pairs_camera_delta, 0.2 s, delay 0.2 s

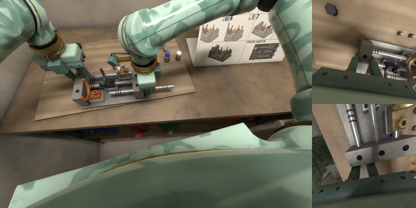R -33 -56 424, -2 40 92, -15 -91 40, 22. L -273 -94 414, 0 41 91, 99 -13 6, 30. Base. Camera 1253, 0 -41 -91

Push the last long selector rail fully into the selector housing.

R: position x=+36 y=-5 z=+1 rotation rx=+0.1 ry=+0.0 rz=+0.0 | L: position x=+1 y=+0 z=+0 rotation rx=+0.0 ry=+0.1 rz=-0.1 grip=-10 | base forward=+0 left=+0 turn_left=+0.0
